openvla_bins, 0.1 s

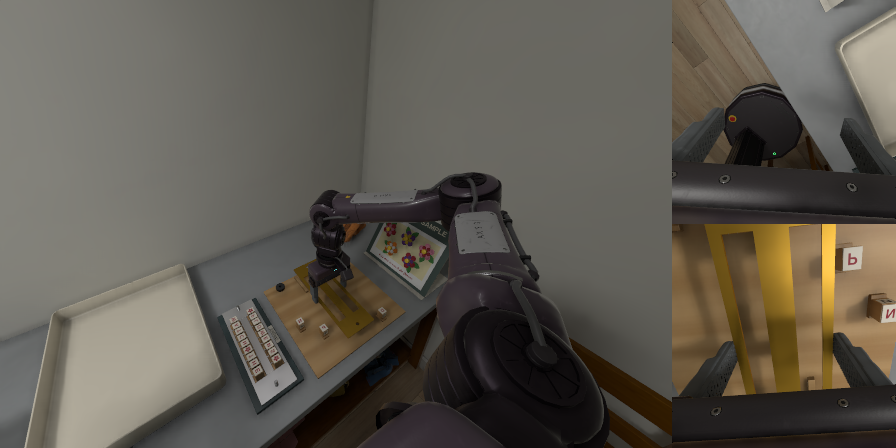R -18 197 746, -1 82 58, -81 33 -48, 90. L -469 325 189, 0 82 57, -1 -57 82, 110. Base. Camera 668, 0 -82 -58

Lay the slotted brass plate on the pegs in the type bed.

116 129 122 128 128 127 185 128 128 128 128 128 128 255 128 128 128
